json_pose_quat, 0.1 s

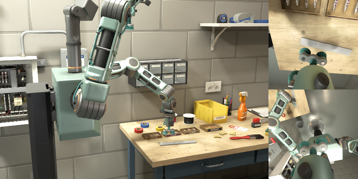R 316 28 1606, 0 0 -100, 0 -100 0, 40. L 629 222 976, 1 0 -100, 99 -15 1, 40. Camera -116 -1303 1641, 32 92 -23, 95 -32 0
{"right": {"position": [0.316, 0.028, 1.606], "rotation": [0.000, -1.000, 0.000, 0.000], "gripper": 0.040}, "left": {"position": [0.629, 0.222, 0.976], "rotation": [0.004, 0.760, 0.650, 0.003], "gripper": 0.040}}

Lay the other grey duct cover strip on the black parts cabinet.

{"left": {"position": [0.628, 0.222, 0.965]}}
